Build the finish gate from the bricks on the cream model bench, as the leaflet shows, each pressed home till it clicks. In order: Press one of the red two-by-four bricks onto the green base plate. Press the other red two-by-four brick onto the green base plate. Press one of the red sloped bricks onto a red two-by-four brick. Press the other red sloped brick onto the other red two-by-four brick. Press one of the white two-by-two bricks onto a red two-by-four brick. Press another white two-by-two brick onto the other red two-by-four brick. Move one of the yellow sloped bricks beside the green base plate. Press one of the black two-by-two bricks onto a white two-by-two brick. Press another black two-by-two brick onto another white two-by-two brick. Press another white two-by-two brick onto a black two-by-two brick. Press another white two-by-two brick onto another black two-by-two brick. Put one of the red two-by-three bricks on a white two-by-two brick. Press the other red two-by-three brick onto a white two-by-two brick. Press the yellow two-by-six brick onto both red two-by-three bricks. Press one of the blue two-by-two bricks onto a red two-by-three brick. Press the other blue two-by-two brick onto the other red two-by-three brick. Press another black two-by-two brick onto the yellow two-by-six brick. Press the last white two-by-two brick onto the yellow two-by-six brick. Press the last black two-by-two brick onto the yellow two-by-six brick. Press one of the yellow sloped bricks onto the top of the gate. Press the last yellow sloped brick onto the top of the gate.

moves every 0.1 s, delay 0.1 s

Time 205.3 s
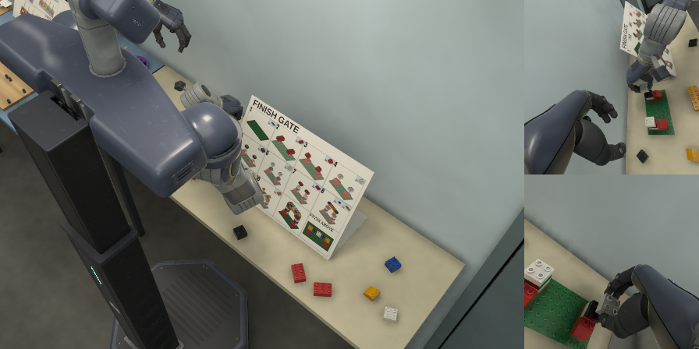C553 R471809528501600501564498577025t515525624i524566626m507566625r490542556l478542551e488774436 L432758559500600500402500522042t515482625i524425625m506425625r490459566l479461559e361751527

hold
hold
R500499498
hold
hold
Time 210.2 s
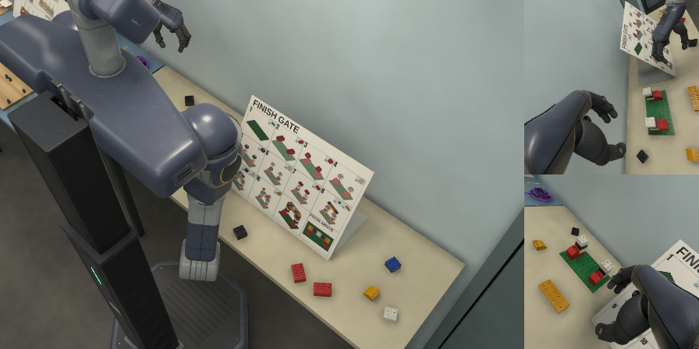C553 R468796484481598504527501596059t515509624i524584625m506584625r490541565l479539559e460774385 L432758559500600500402500522042t515482625i524425625m506425625r490459566l479461559e361751527

R521505452499492497500
R524507453499492496500
R526509454499492497500
R528511456500493497500
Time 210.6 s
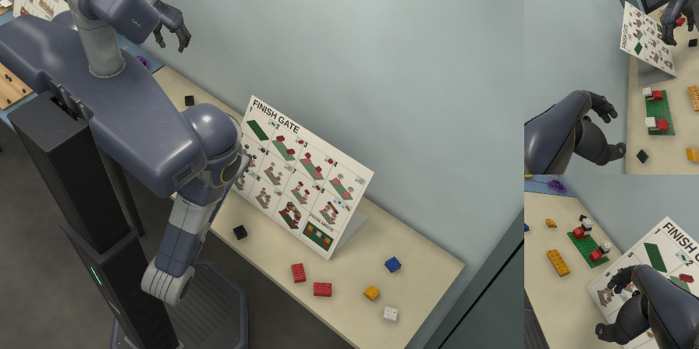C553 R479799464485599501515501599059t515509624i524584625m506584625r490541565l479539559e448762370 L432758559500600500402500522042t515482625i524425625m506425625r490459566l479461559e361751527

R529512457500493497500
R530513458499493497500
R531514460499494497500
R532515461500494497500
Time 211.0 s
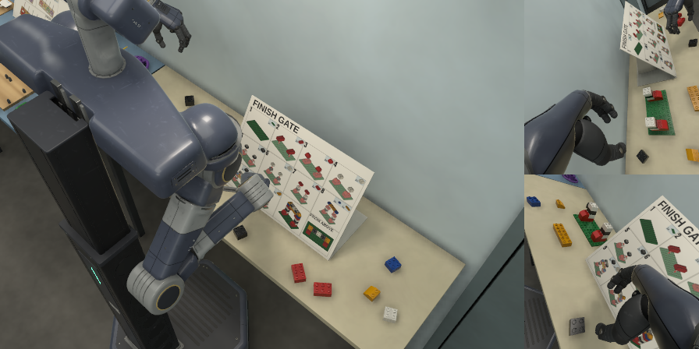C553 R492804445489599500505501600059t515509624i524584625m506584625r490541565l479539559e446756365 L432758559500600500402500522042t515482625i524425625m506425625r490459566l479461559e361751527

R533516461500494497500e503503502
R533516461500494497500
R533517462500494497500
R533518463500494497500
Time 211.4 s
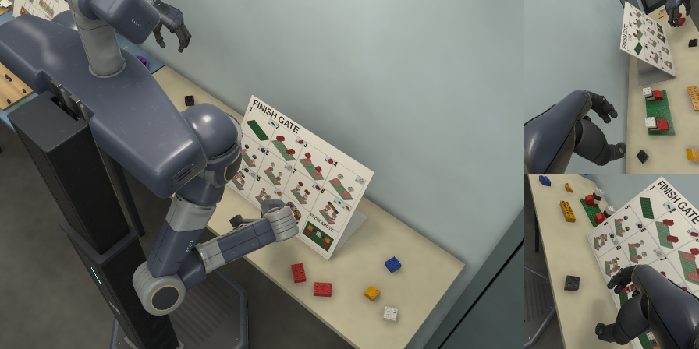C553 R507812429494600500496500600059t515509624i524584625m506584625r490541565l479539559e449759366 L432758559500600500402500522042t515482625i524425625m506425625r490459566l479461559e361751527

R533517465500494497500
R531516468500494497500
R527515472500495497500
R521512478499495497500
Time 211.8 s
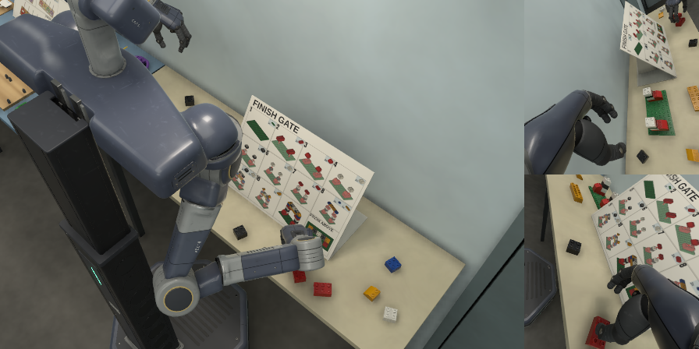C553 R520818416497600501488499599059t515509624i524584625m506584625r490541565l479539559e455762367 L432758559500600500402500522042t515482625i524425625m506425625r490459566l479461559e361751527

R515508484499495498500
R508504492500497499500
R502501497
hold
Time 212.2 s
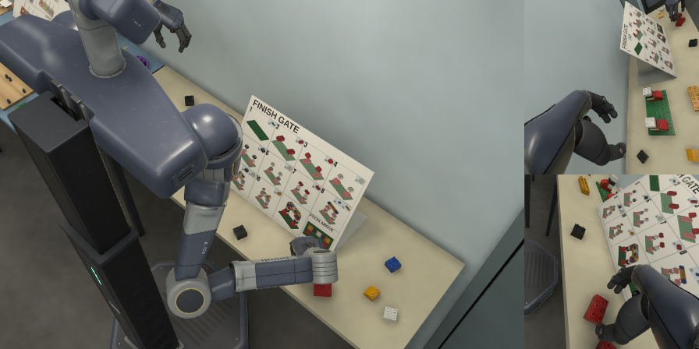C553 R526821411499600500482499598059t515509624i524584625m506584625r490541565l479539559e461764366 L433758559500600500402500522042t515482625i524425625m506425625r490459566l479461559e361751527

R499500499
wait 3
R499500499
hold
hold
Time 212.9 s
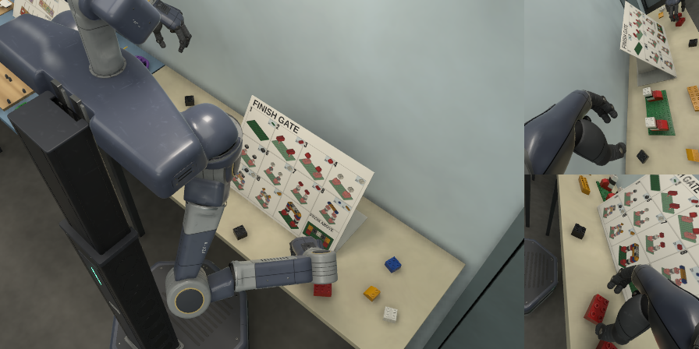C553 R525821411499600500482500598059t515509624i524584625m506584625r490541565l479539559e461764366 L432758559500600500402500522042t515482625i524425625m506425625r490459566l479461559e361751527

hold
R499507499500501499500
R498514499
R498518499
R499519499t500505500i500495500m500496500
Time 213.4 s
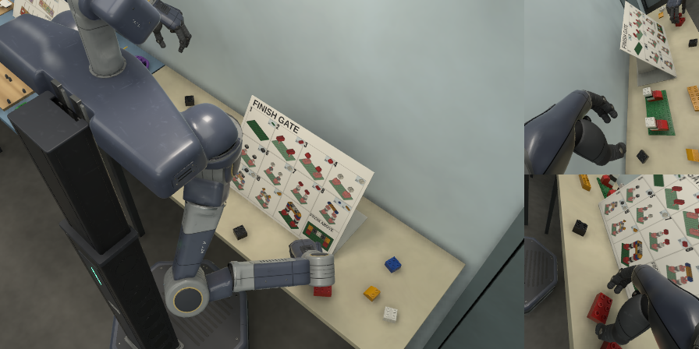C553 R525826411500600500483500599059t515509624i524584625m506584625r490541565l479539559e460764367 L432758559500600500402500522042t515482625i524425625m506425625r490459566l479461559e361751527

R500516499t500506500i500494500m500495500
R500511500t500506500m500495500
R500505499t500504500i500495500m500495500
R499502499t500504500i500495500m500495500
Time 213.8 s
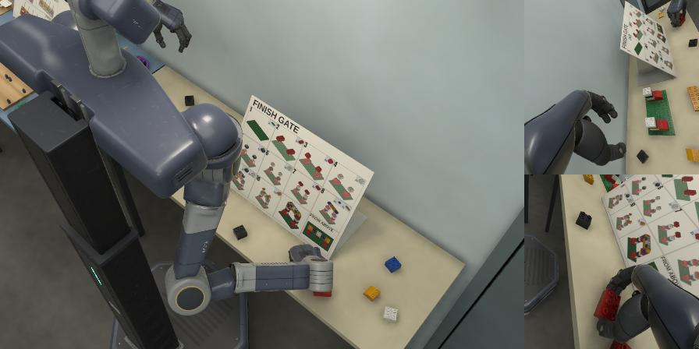C553 R525832411500600500483500599047t515516624i524577625m506578625r490541565l479539559e461765369 L433758559500600500402500522042t515482625i524425625m506425625r490459566l479461559e361751527

Rm500495500
R500499499t501504500i499499500m500498500
R500497499t502518497i499493499m500493498r500500498l500500499
R499494499t503530493i499487498m500488496r500500497l500500497
